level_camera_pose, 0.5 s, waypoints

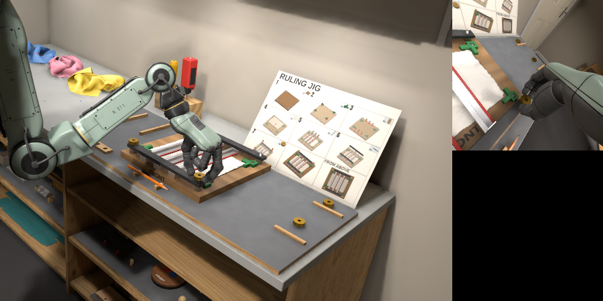R -2 564 1061, -1 100 0, 93 1 -37, 25, tips 20 34 148, 31 78 150, 8 78 150, -13 52 68. Base. Camera 1406, 5 42 91, 99 -12 0
R499641515499600500593501463025t500500500i500500500m500500500r500500500 B500500500

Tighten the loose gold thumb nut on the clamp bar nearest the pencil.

R499640515499600500593501536028t500498500i500502500m500502500
